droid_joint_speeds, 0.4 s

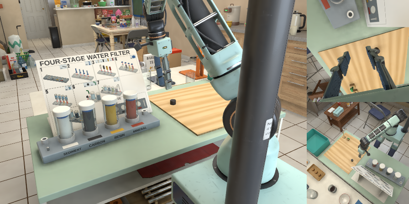R joints -32 33 -51 92 18 66 71, 535 -76 156, -1 -15 -99, 100 -3 0, 50. Torso joints 347. Base. Camera -300 415 483, 81 -43 -39, -47 -88 -2

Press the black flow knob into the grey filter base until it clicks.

[0.33, 0.20, 0.18, -0.10, 0.03, -0.34, -0.76, 0.64, -0.002, 0.000, 0.000, 0.000]
